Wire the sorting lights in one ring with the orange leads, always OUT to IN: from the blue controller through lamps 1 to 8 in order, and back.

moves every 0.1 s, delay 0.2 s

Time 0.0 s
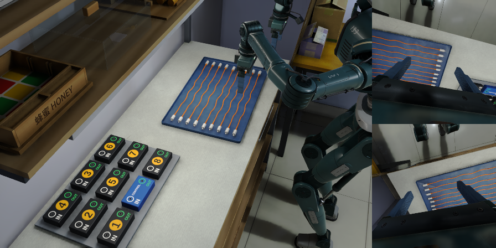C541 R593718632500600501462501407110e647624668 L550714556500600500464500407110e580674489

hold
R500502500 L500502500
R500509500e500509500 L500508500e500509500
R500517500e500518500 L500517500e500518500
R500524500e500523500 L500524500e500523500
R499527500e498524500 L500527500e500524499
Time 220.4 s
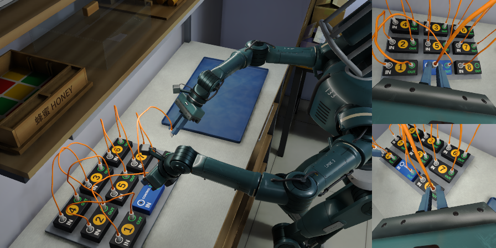C541 R485733503444577469452500588013e562696581 L466734450445577533552500585013e568698413

R493529497 L489529498
R496520499 L494519499
R499513499 L498513500
R500506500 L500506499
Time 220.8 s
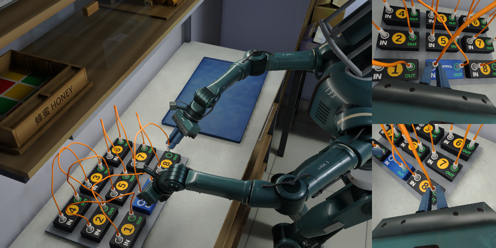C541 R482748501444577470453500588013e562704577 L461749449445577533552500585013e565705416

R500503500 L500503500
L500501500
hold
hold
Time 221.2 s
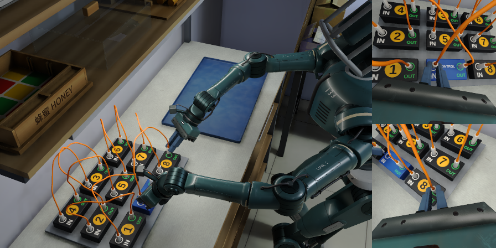C541 R482751501443577470453500588012e562706576 L461752449445577533552500585013e564707417

hold
hold
R501500501 L500500501
hold
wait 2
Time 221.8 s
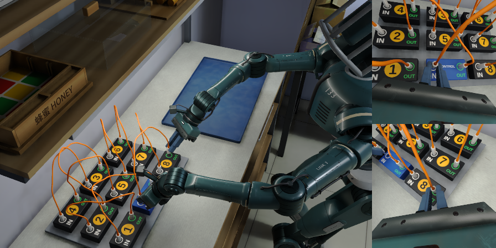C541 R482750501444577470453500588012e562706577 L461752449445577533552500585013e564707417

R500502500 L500503501
R501505501 L500506501
R501508501 L500508501
R501509501 L500509500
R501509500 L500509500
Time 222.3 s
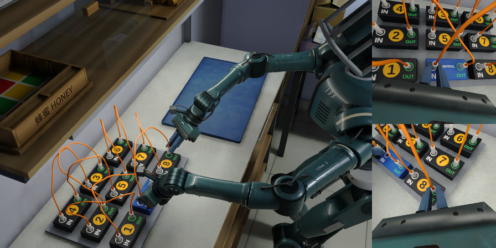C541 R482751501444577470453500588012e562707577 L461753450445577533552500585013e564707417

R501512500 L500510499500500499500
R501515501501500497500 L501513499499500498500
R501516501 L501516499499500497500
R501519500502500496500 L501518499498500496500
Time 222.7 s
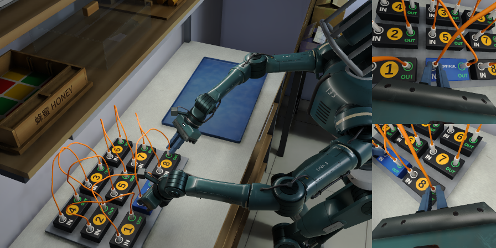C541 R483753502442576469453500588012e562708577 L460755450444576534552500585013e564708417

R501521500 L502520499
R501519500502500495500 L502520499
R502517501
hold
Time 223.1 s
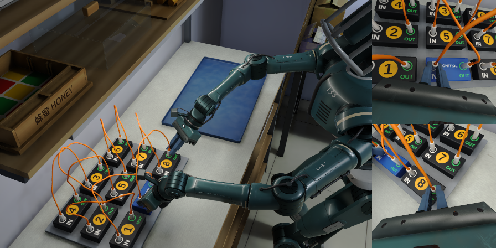C541 R483755502443576470453500588013e562709577 L460756450444576533552501586013e564709418

hold
R501510501501500497500 L501511499499501496500
R501505501501500499500 L501505500499501497500
R500501501 L500501500499500499500
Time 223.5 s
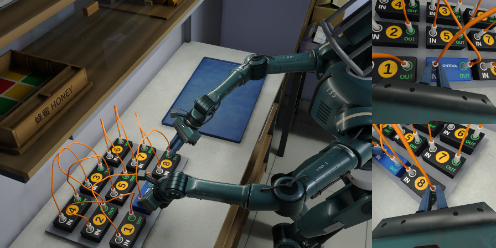C541 R483755502443576469453500588012e562709576 L460757450444576533552501586013e564709418

R500498501500500499500 L500499500500500500500
R500498501500500500500 L500498500
hold
hold
